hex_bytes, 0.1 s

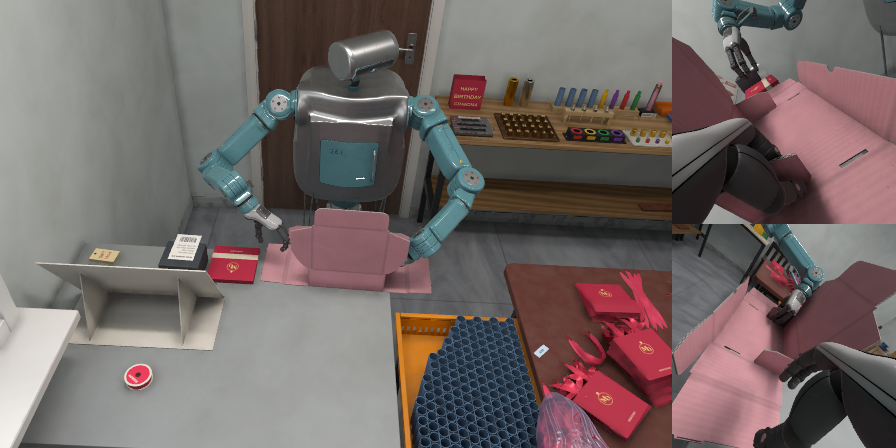R -140 1161 1281, 7 100 -3, 91 -7 -40, 65, tips 15 7 124, 21 87 125, 4 87 125. L 193 1243 1246, -6 98 20, 100 6 1, 0, tips 20 -31 124, 20 -44 123, 4 -44 123. Base. Camera 2041, 3 64 77, 100 -5 0

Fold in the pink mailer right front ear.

800800800800800800533800800800800800800800800800800800800800800800FFF800800800800800800800800800800800800
